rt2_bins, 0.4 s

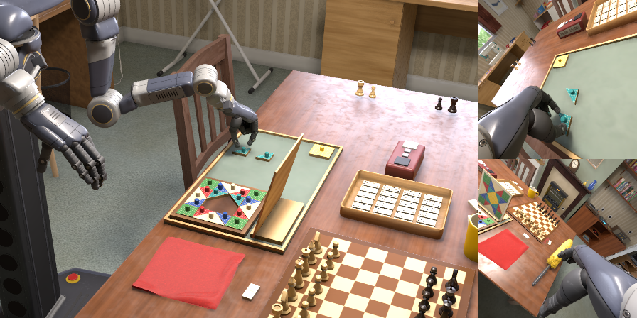R 324 -449 362, 0 0 -100, 100 0 0, 96, tips 15 -12 123, 21 106 124, 4 106 125, -13 107 122, -28 104 102. L 472 295 49, 0 -1 -100, -80 -60 0, 12, tips 15 -28 125, 15 -66 126, 6 -43 74, -10 -40 66, -21 -39 59. Base. Camera 873 -1413 1024, -20 84 -51, 97 25 2

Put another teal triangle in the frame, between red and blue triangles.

0 128 128 128 128 128 128 0 128 128 128 128 128 128 128 128 128 128 128 128 128 128 128 128 129 117 128 128 128 255 128 124 128 129 132 128 128 128 128 128 128 128 128 128 128 128 128 128
